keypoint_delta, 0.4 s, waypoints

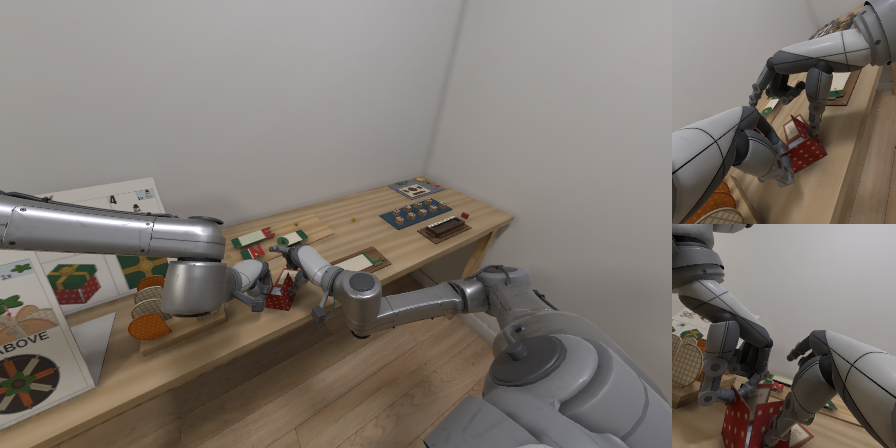R -142 424 408, -70 65 29, -37 -69 62, 74, tips 9 -10 133, 16 112 134, 7 47 80, -11 44 71. L -178 456 354, 2 99 12, -11 12 -99, 0, tips 19 -45 121, 19 -57 123, 7 -48 68, -11 -47 61. Base. Camera 512, 0 56 83, 100 0 0

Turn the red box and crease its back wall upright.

R471523509499497504503502498t500500499r500500500 L500501500t502489495i502509495r500500500 B500500500
